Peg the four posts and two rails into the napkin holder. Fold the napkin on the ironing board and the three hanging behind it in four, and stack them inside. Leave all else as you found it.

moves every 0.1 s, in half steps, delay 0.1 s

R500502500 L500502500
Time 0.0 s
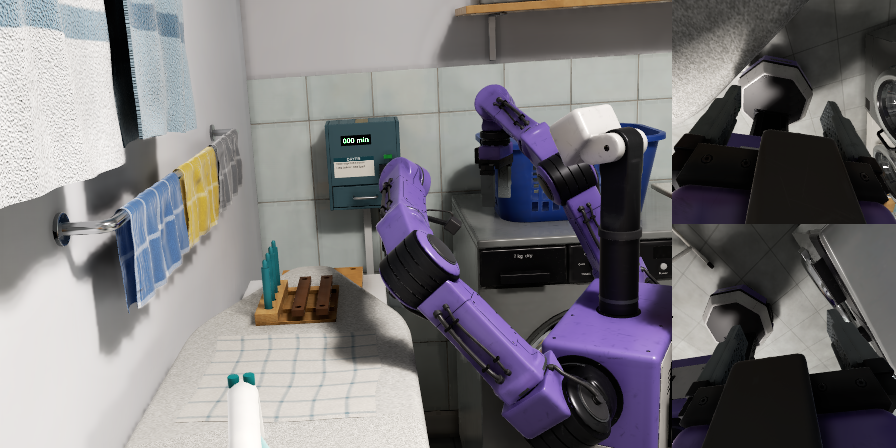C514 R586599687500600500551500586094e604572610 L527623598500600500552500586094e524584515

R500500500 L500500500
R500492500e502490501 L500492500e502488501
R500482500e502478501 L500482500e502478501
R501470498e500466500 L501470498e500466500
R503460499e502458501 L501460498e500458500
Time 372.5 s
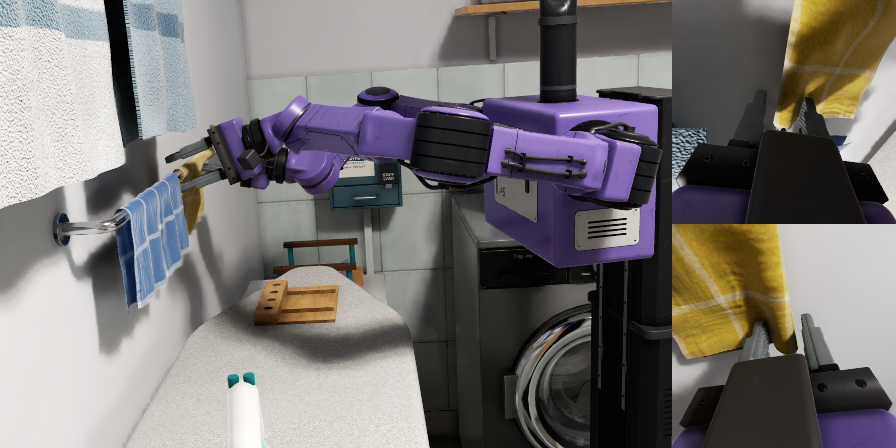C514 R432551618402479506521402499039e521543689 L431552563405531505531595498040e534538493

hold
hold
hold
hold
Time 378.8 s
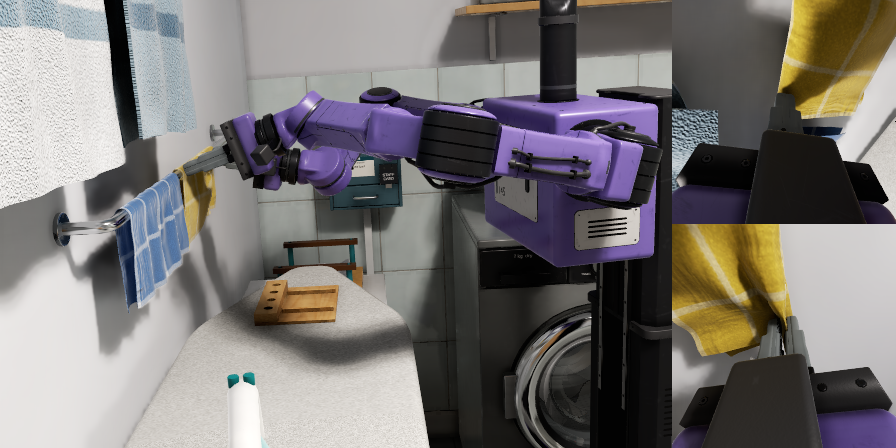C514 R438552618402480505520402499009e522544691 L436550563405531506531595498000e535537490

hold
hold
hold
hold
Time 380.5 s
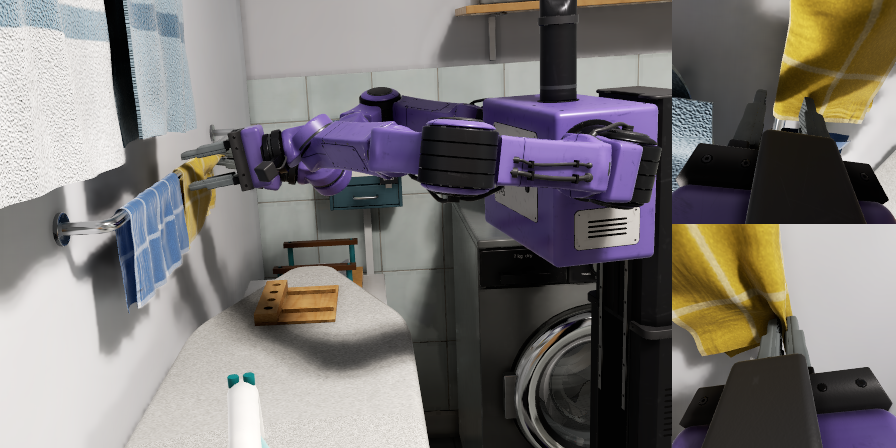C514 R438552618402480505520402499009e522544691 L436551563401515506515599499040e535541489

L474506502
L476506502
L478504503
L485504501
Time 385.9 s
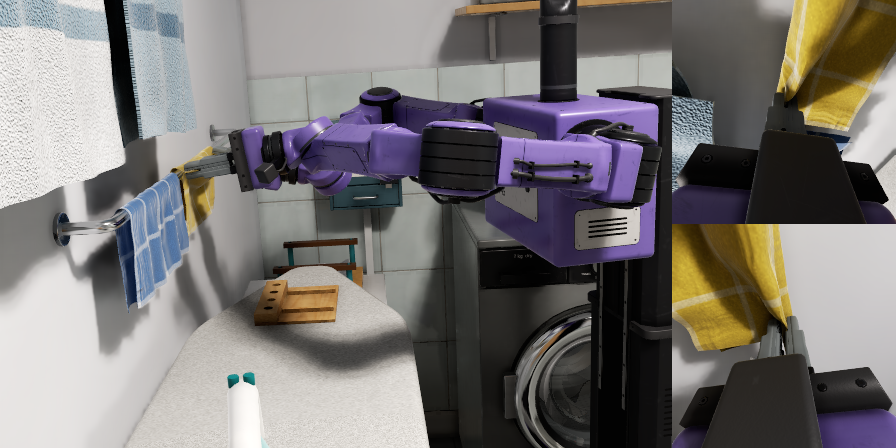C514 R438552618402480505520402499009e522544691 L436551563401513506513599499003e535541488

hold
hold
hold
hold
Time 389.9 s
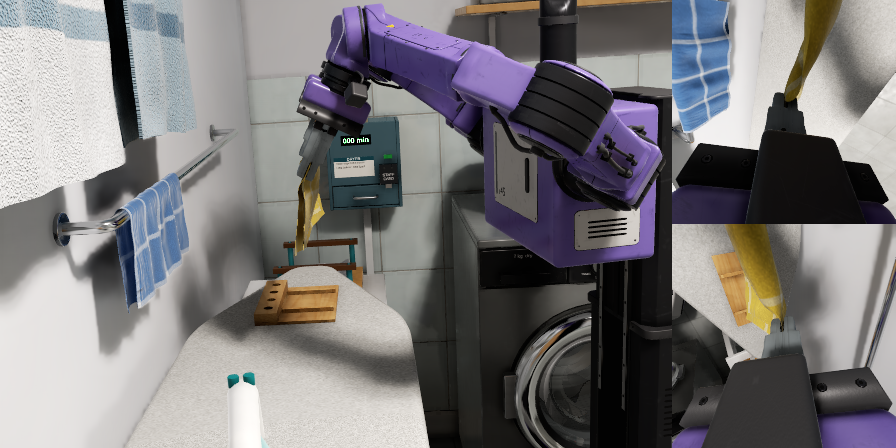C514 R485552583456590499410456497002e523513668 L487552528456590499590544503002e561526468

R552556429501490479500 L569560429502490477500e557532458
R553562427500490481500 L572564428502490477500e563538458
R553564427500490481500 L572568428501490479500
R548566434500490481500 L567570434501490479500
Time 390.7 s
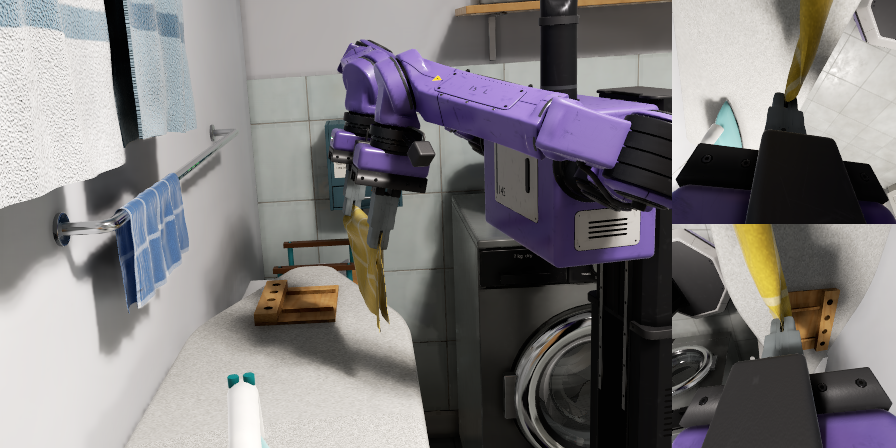C514 R501572561479598498403479486002e516518646 L509572506478598497597522514002e583539454

R518546489501496484500 L526548492501494484500
R515542493501496485500 L523542495501496484500
R513538494501496485500 L518538496503496486500
R507530498501496490500 L512530496501498490500
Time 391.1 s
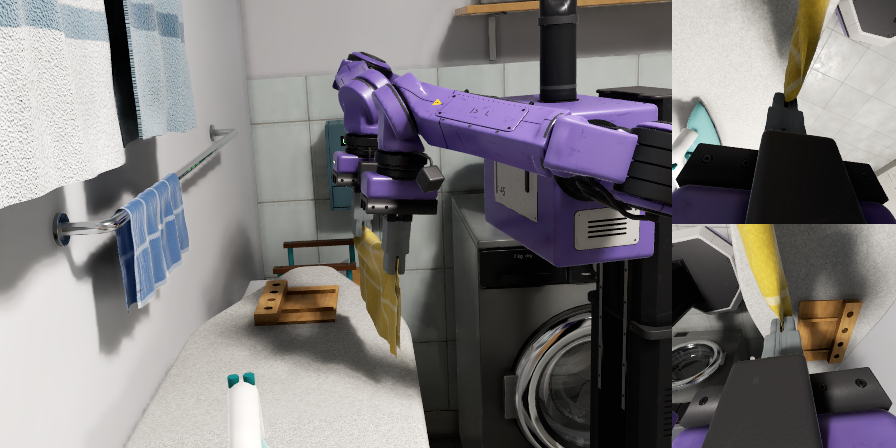C514 R505581558489599498402489483002e513523643 L515581504489599498598511517002e585542453

R503522499501498492500 L505522498501498492500
R500512500 L502512501
hold
hold
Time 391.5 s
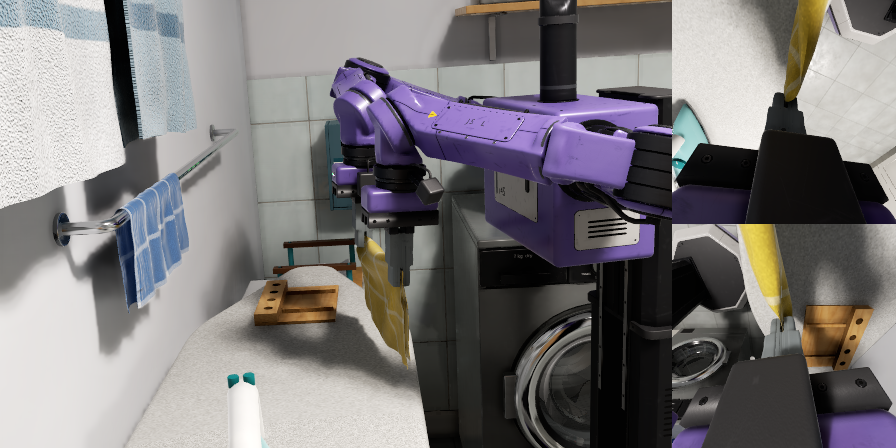C514 R506585558495600499402494481002e512526643 L516585504495600499598505519002e585543453

L500502500
hold
hold
hold
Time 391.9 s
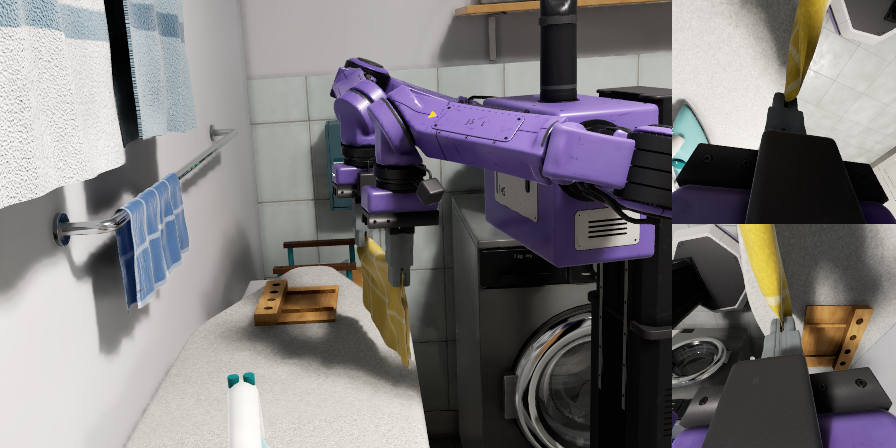C514 R506585558495600499402494481002e512526643 L516585504495600499598505519002e585543453

hold
hold
hold
hold
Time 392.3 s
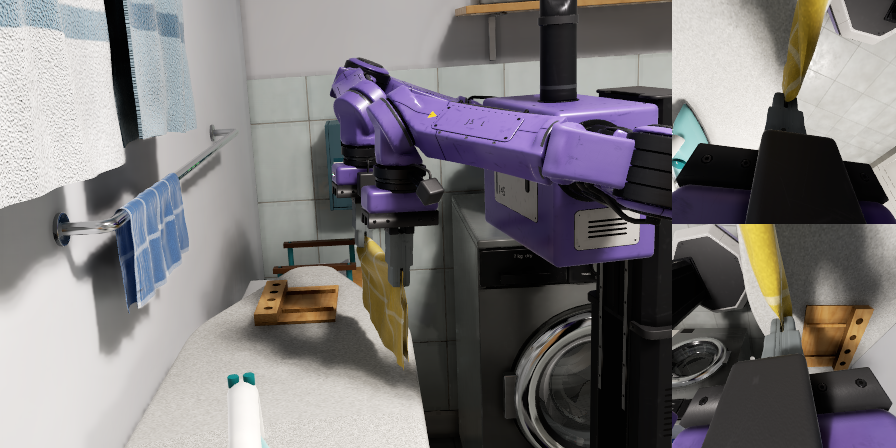C514 R506585558495600498402494481002e512526643 L516585504495600499598505519002e585543453

hold
hold
hold
hold
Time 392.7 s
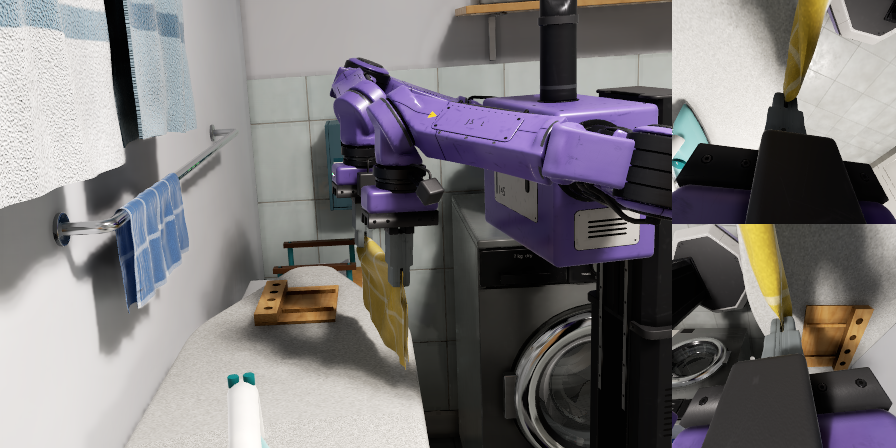C514 R506585558495600498402494482002e512526643 L516585504495600499598505519002e585543453

hold
R499508502501500498500 L500506500
R499512502 L500512500501500498500
R498520499501500496500 L500520500501500496500
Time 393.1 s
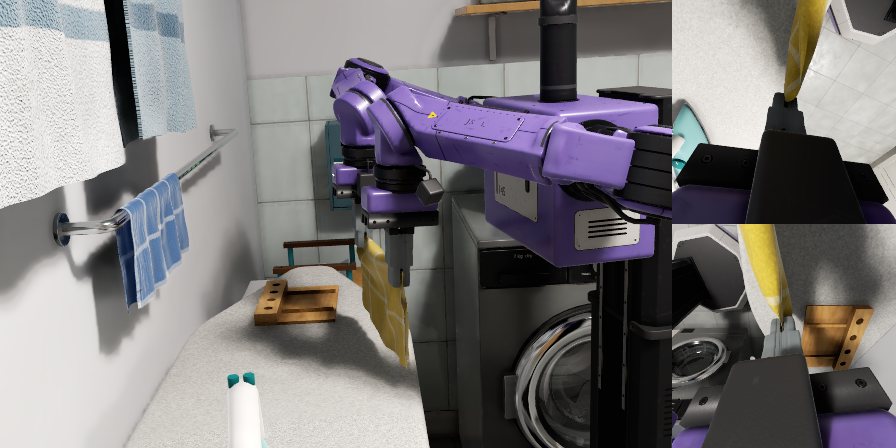C514 R506585558495600499402495481002e512526643 L516585504495600499598505519002e585543453

R498524499501500496500 L498524499502500494500
R494528498502500494500e491522495 L494528498502500494500
R488528498501500492500 L488530498501500492500
R476530496501500490500 L476530496502500488500
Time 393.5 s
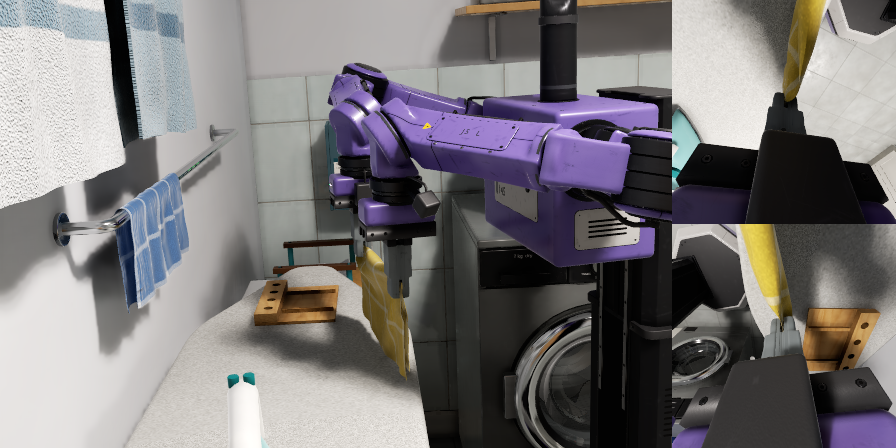C514 R505590558498600500402498481002e511528642 L516589504498600500598502519002e584544453

R466532495502500488500 L463532496503500486500e456498512
R460532493502500488500 L458530494503500484500e450498515
R458532492501500490500 L458532492503500486500e452500515
R460530493501500492500 L461530491502500488500e454500516
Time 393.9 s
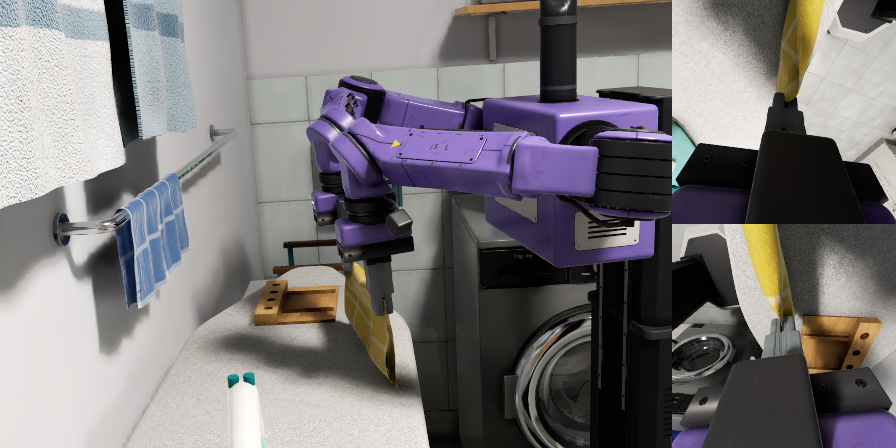C514 R499595557505600501402506481002e509534639 L509595503507600502598492518002e577543455

R462532493501500492500 L462530493502500488500
R461530495502500494500 L462530493502500488500
R461532495502500494500 L462532493501500490500
R462532493502500494500 L462532493501500490500
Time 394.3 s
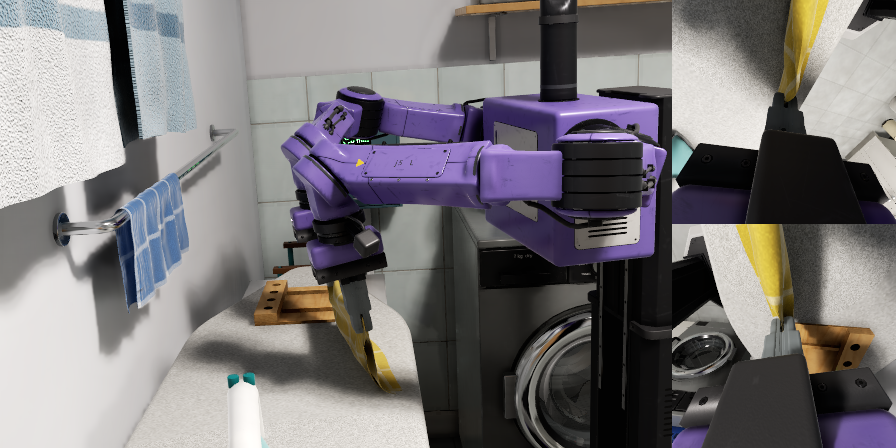C514 R493600555510599502402510482002e508539636 L503599501515599503597485518002e568543458

R462532493500500494500 L462532493501500490500
R462532493500500494500 L464532494501500490500
R464534494500500494500e501534473 L464534494503500491500
R464534494502500494500 L464534494503500491500
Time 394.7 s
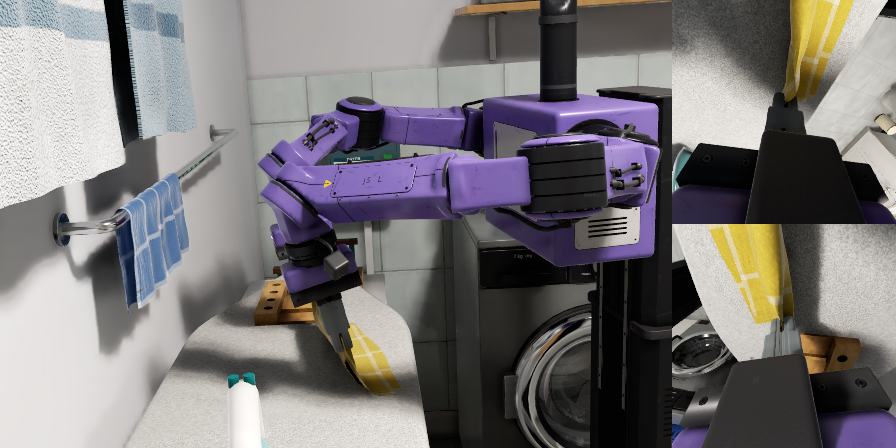C514 R485606554515599503403515482002e508544631 L495606500522597504596477518002e560544462

R464534494502500494500 L464534494501500490500
R464534494500500494500 L464534494501500492500
R466534495500500494500 L466534495501500492500
R468534495500500494500 L468534495501500492500
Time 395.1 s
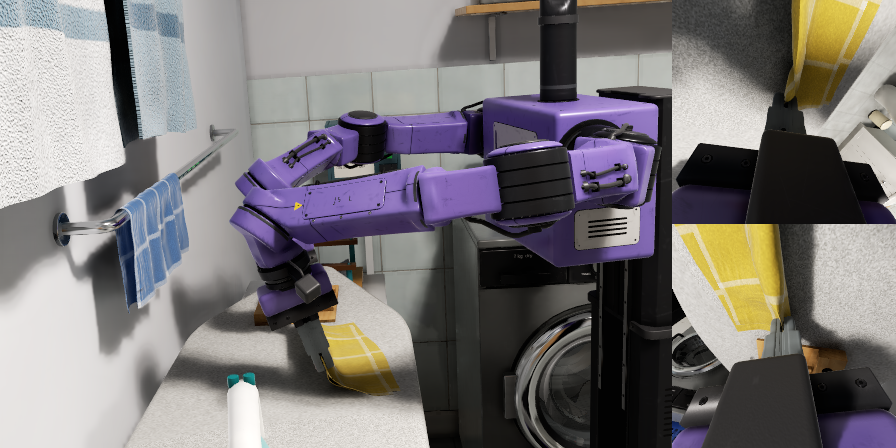C514 R479611553519598504404519482002e509550624 L489611499528596505594471518002e552546468

R470532494502500494500 L470530496500500494500
R474526495501500496500 L476526496502500494500
R480520495501500498500 L480520495
R490512499 L490512499501500498500
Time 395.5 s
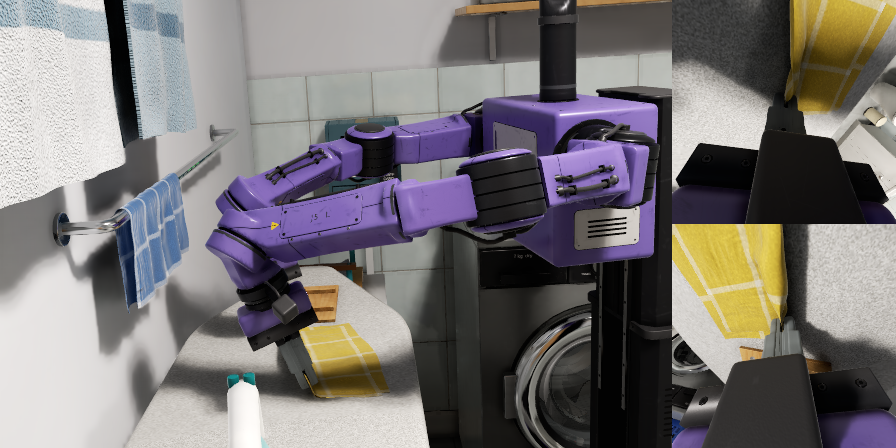C514 R473617552523597504405524482002e512555615 L484616498533594506593467517002e545549473

R496508499500500500500 Le497508503
hold
R500502500
hold
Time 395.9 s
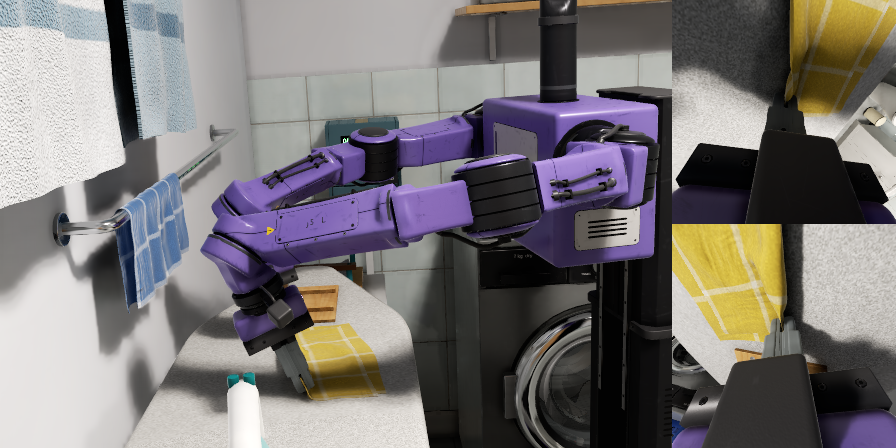C514 R472618552524597504405524482002e514557613 L482618498533594507592466517002e544551475

R500500500500500500519 L501502498500500500519
R499498502 L498500499
R497496501500500500517 L498496499500500500532
R498494499 L496494501
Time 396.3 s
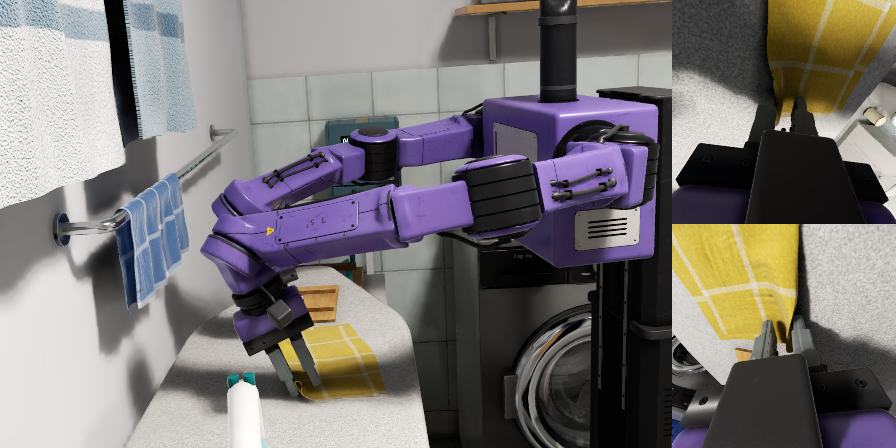C514 R472618552524597504405524482034e514557613 L482617497533594507592466517034e544551475

R498494499500500500515 L496494499500500500515
R498494499 L496494499
R498494499500500500515 L496494499500500500515
R496494499 L496494501
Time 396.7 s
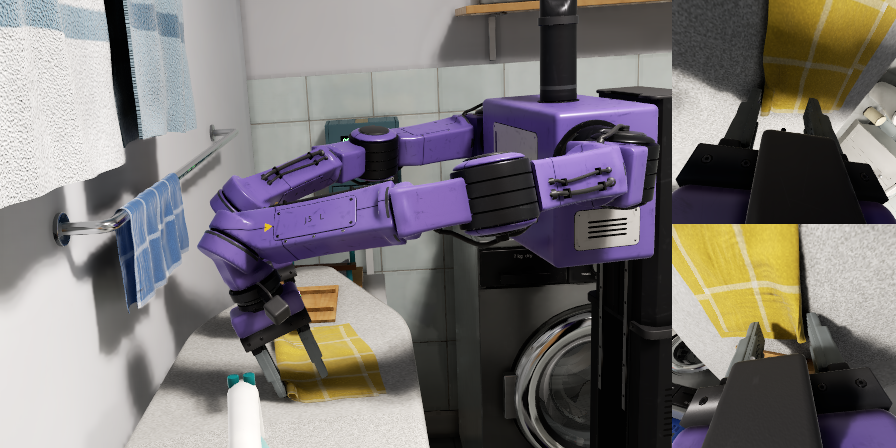C514 R471616552524597504405524482051e514556612 L482616497533594506592466517051e544550475

R498492499 L496492499
R500486500 L498484499
R502476501500500500514 L503476499500500500514
R506466502 L508466503
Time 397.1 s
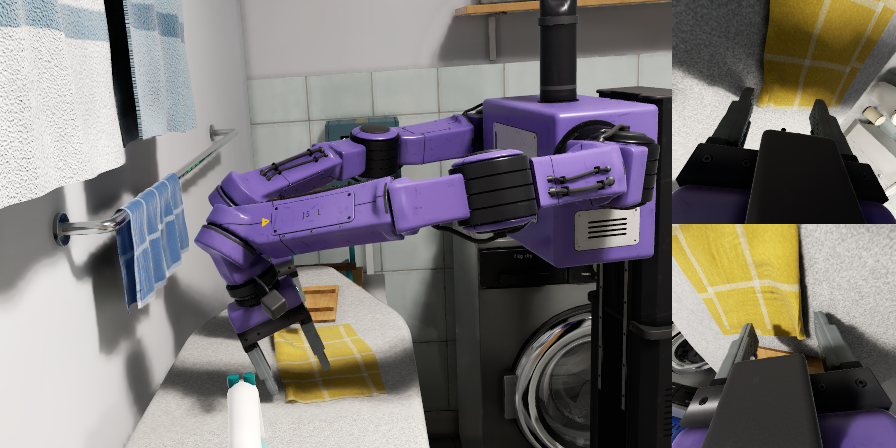C514 R471614551524597504405524482079e514555611 L481614497533594506592466517079e543549476

R509460503 L511462504
R514460503 L514458503
R515460505 L514458503
R516460503 L514458503
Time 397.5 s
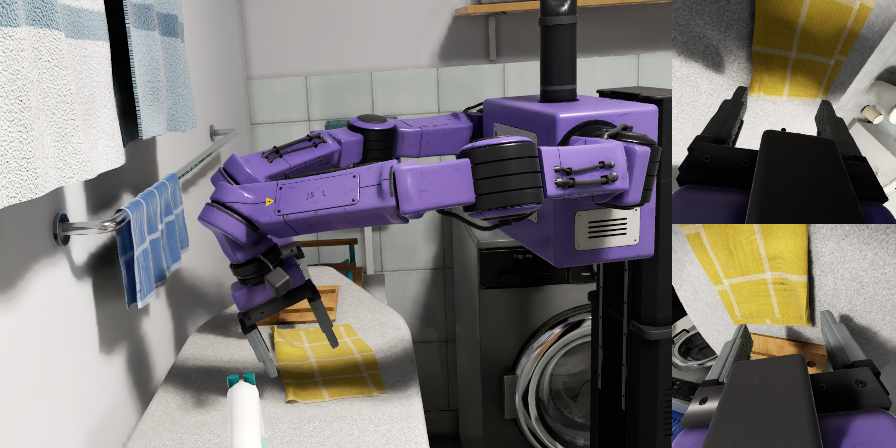C514 R473606552523597504405524482080e513551614 L483606497533594506593466517080e545545474

R513460505e493478519 L514462503
R510474501e497488509 L510476501
R504488501e499496504 L504490501
hold
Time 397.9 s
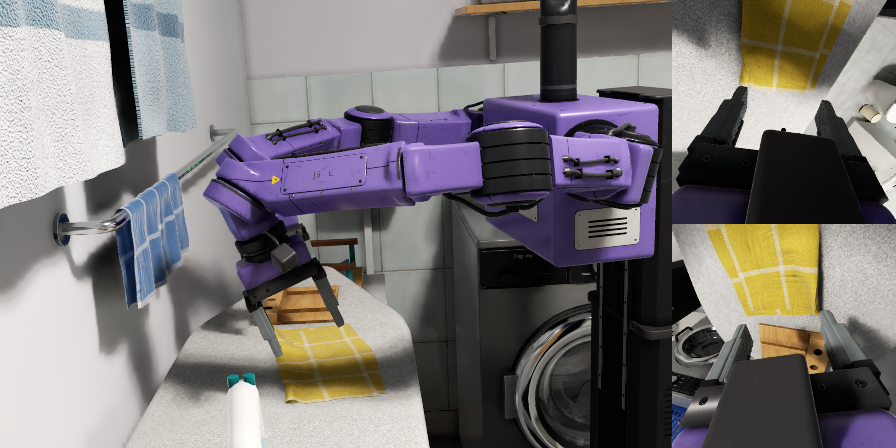C514 R475600552523597504405524482080e512547618 L485600498533594507593466517080e547541473

hold
hold
R508500501499508502500 L496500501499508502500
R518498502497518503500 L490498503501516504500
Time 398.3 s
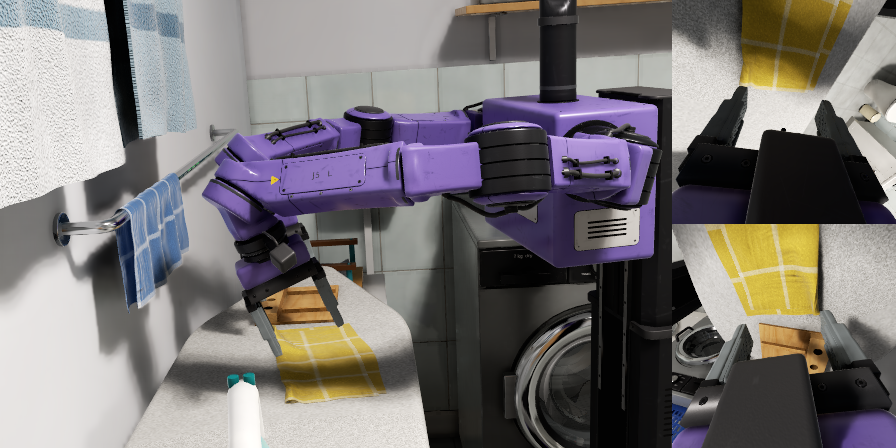C514 R475600552524597504405524482080e512547618 L485600498533594506592466517080e547541473

R529498502496528505500 L482496504501526509500e492506506
R535498502494534506500 L477496505502532511500e492512504
R543498498495538507500 L472498507504536512500
R546498495495542507500 L471498509504538512500
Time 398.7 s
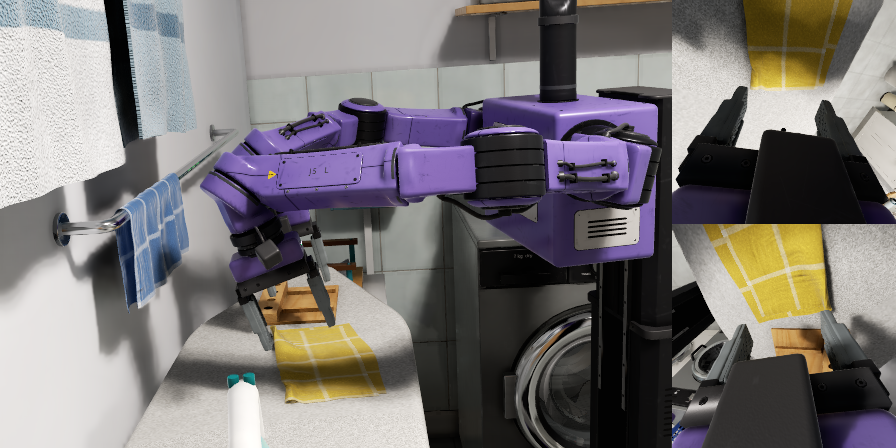C514 R480599552520598498402520499080e509544626 L481599499529596502596471501080e546543474

R548498491495542507500e497474546 L470500513504540512500
R544498488495542509500e498478535 L471498515506542513500
R541498485495542509500 L473500518506540513500
R540500482495542509500 L476500519507540511500
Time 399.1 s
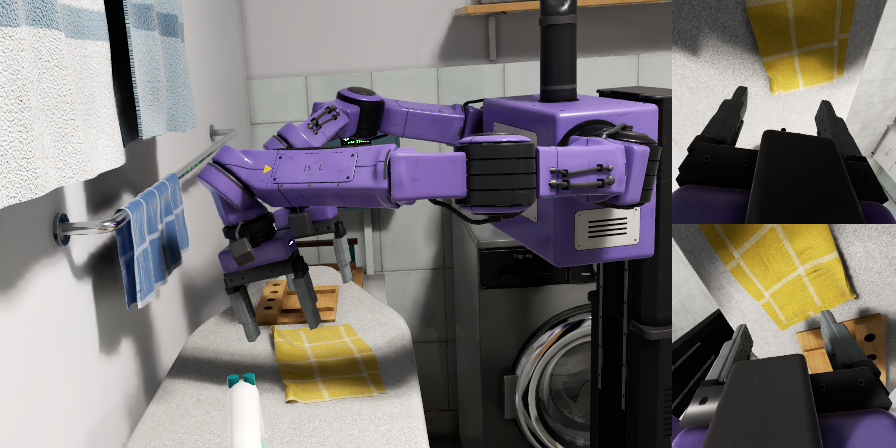C514 R489599551513599490404515525080e508539635 L476598501522598499594479475080e544544476

R536500481497542508500 L478502522507540509500
R537502479497540508500 L481502525508540507500
R531504477499540508500e510472489 L483504526508540507500
R529504476499540508500 L484504526506538506500
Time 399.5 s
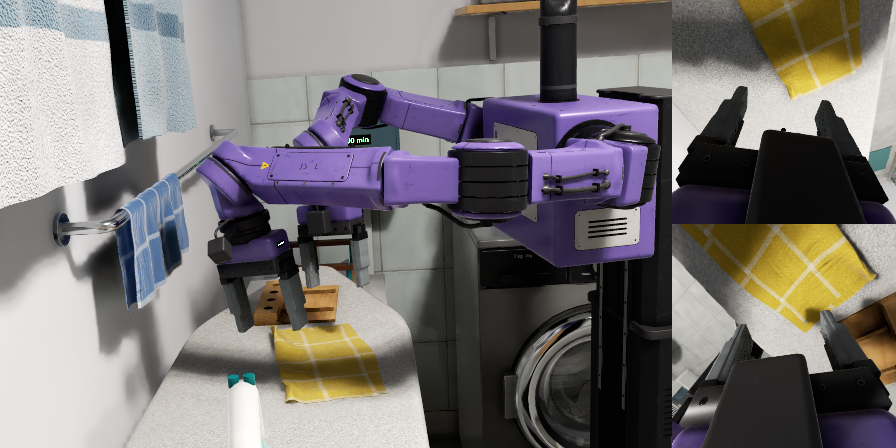C514 R495598548505599486412511546080e509533637 L472598504517599499587485454080e542546477

R526506475500540506500 L486506527507538505500e490520509
R524508472500540506500 L488510530507538505500e490516511
R521510471500540506500 L492512529508538503500e495518507
R519514471500538506500 L494516530508538503500
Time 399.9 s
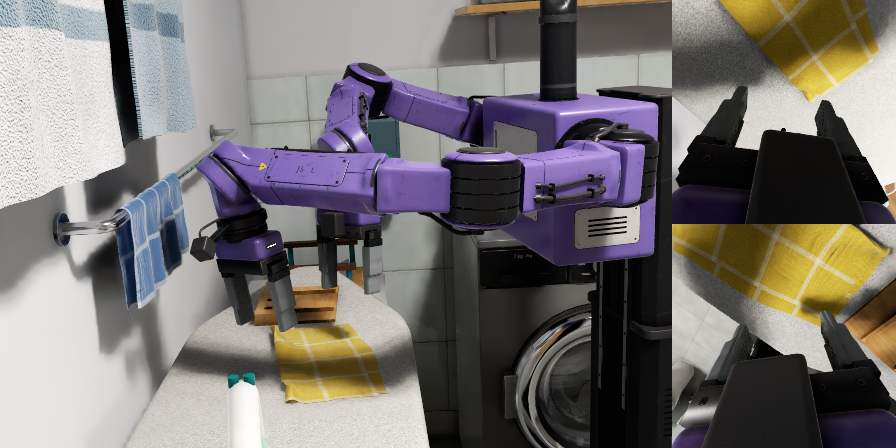C514 R500599542496599486429507570080e512528632 L469599510513599500572490431080e540549479

R514516471499538508500 L498516531508538503500
R512520472499538508500e521486457 L500520532508538503500
R510522472502538507500e522492455 L502522530508538501500
R505522472502538505500 L505522529506538500500
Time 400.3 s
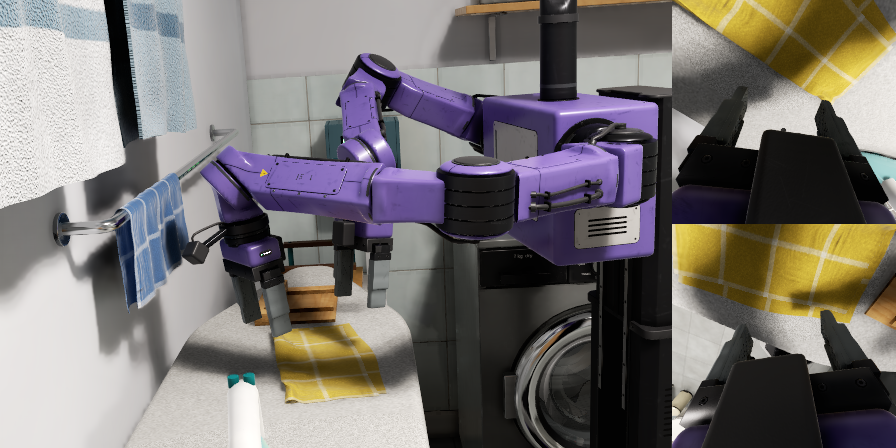C514 R503602537488599488448504585080e515524625 L469602516512599501553495415080e539552481

R504524472502538505500 L507524528506538500500
R501526473501536504500 L510526527506536500500
R498524476500534506500 L512526525504534499500
R497524478501532504500 L513526524504532499500
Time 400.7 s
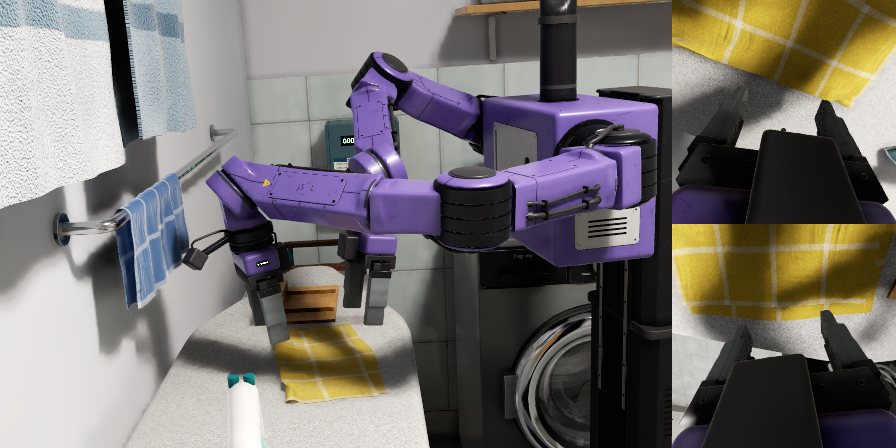C514 R503607532483598493469501595080e520524615 L470606521513599503531499405080e538556482

R497522484501526504500 L511522518503526499500
R498518489501518503500 L508518513503520499500
R498510493501510503500
hold
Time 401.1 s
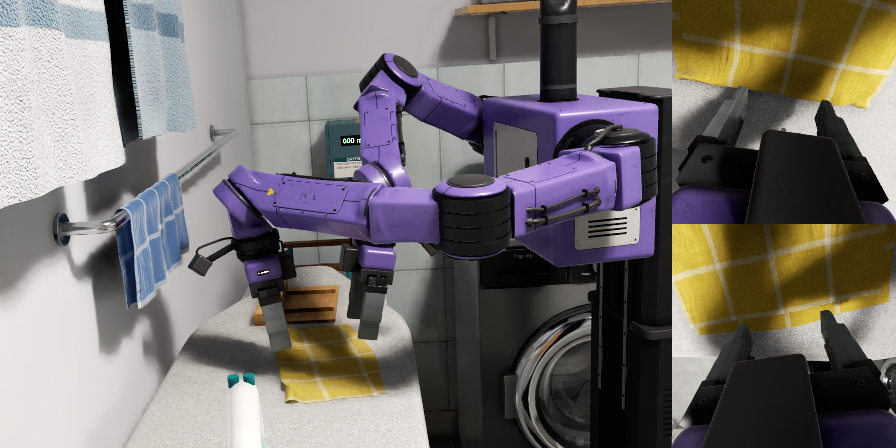C514 R503610529479598497484500599080e523525608 L472610524514599502515500401080e538558482

R500502500
L502502501
hold
hold
R499512502e492510504 L500512500
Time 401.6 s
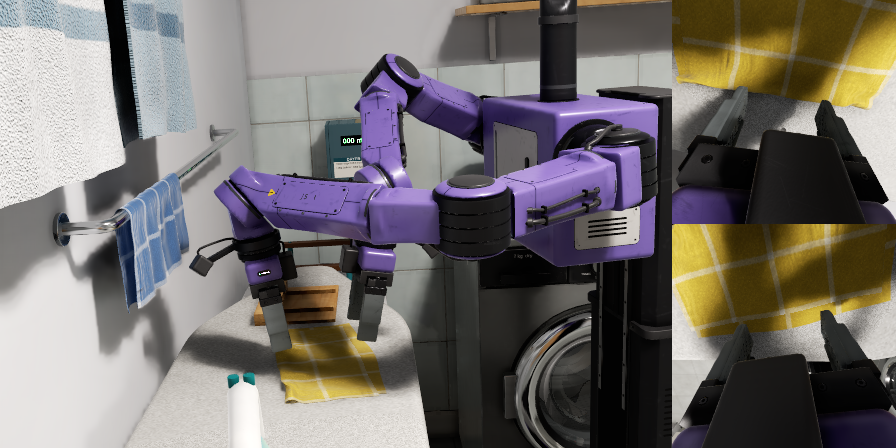C514 R503610529479598497485500599080e524525607 L472610524514599502515500401080e538558482

R497522501500498500500e490516503 L499522502
R497530503501496498500e490518503 L499530504
R495530502500496500500 L501530504
R497530503500496500500 L501528503
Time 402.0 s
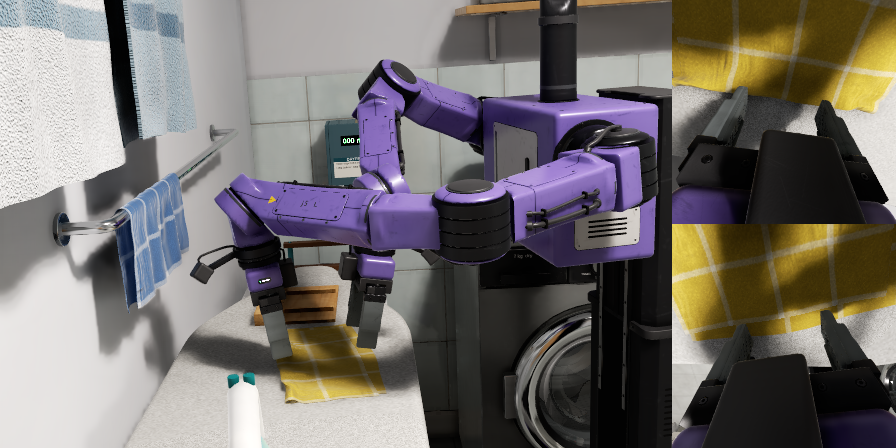C514 R502614529480598497484500599080e523528608 L472613524514599502515500401080e538560482

R497528501500496500500 L501526503
R499522502 L501524503e499516504
R500518500 L499520502
R499514502e495508502 L500514500
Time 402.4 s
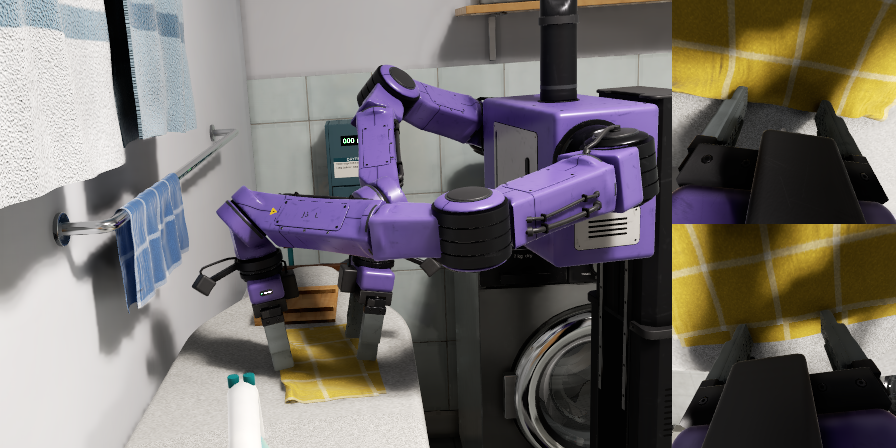C514 R502618529480598497482500598080e522530607 L472618525514599502515500401080e538562483

R500512500e492514506 L500512500
R500512500e489518507 L500512500
R500512500e492514506 L500512500
Re495508502 L500510500
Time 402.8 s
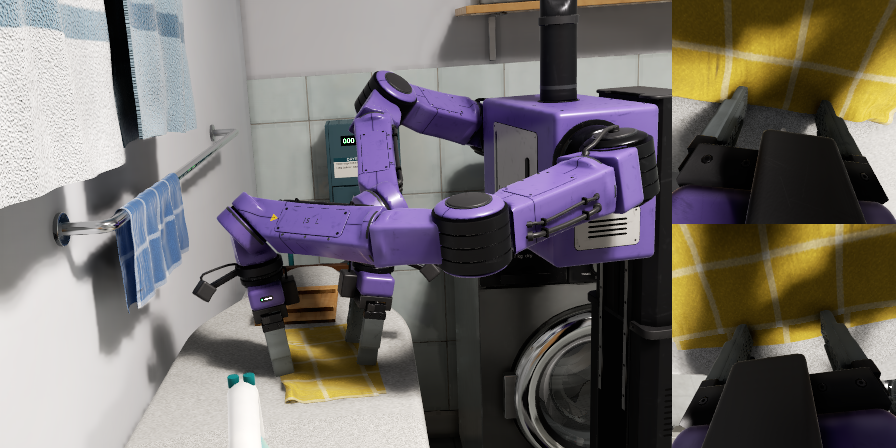C514 R502620529480598496482500598080e521532608 L472620525514599502515500401080e538564483

R500510500 L500506500
hold
hold
R498510499500498500493 L498506499500500500494
R498510499500498500490 L498506499500500500490
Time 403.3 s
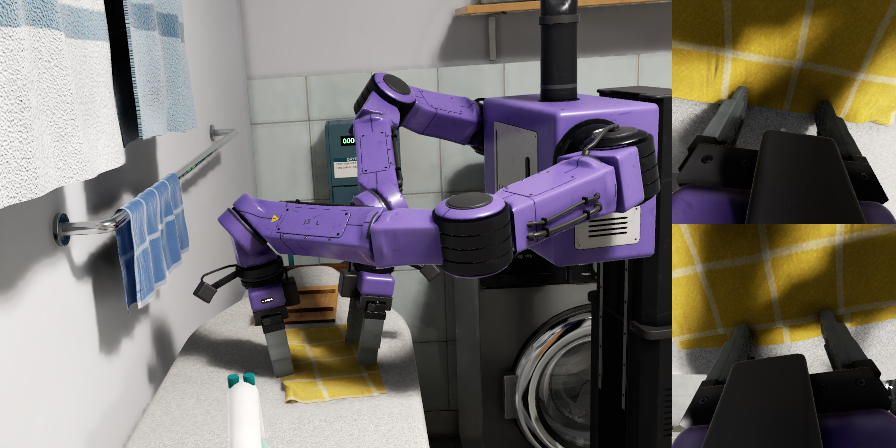C514 R502620529480598496482500598080e520533608 L472620525513599502515500401080e538564483

R498510499500500500494 L498506499500500500494
R500510500500500500490 L500506500501500498490
R498510499
R498510499500500500494 L498506499501500498495
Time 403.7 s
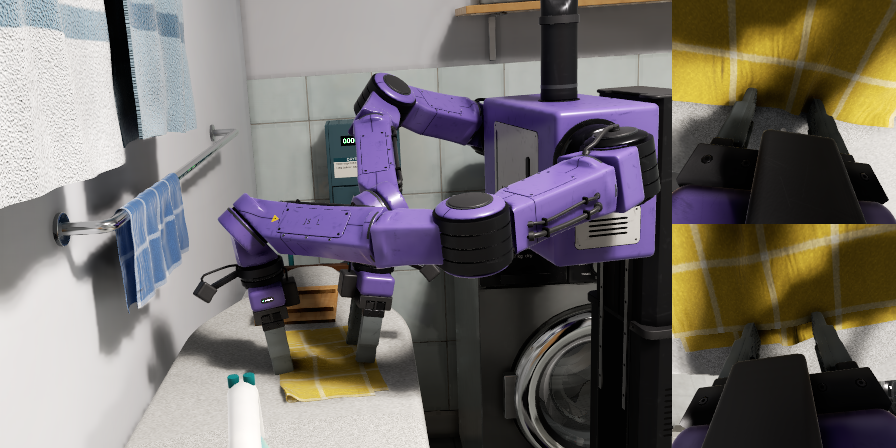C514 R502620529480598496482500598061e520533608 L472620525513599502515500401060e538565483

hold
R500510500500500500494 L500506500500500500494
L498506499
R498510499500500500493 L498506499500500500494
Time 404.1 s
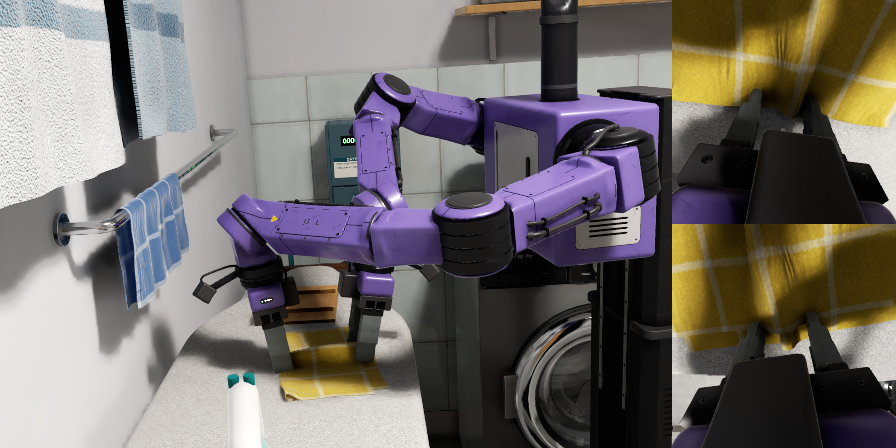C514 R502620529480598496482500598050e520533608 L472620525514599503515500401050e538564483

hold
R500510500 L501506498
hold
hold
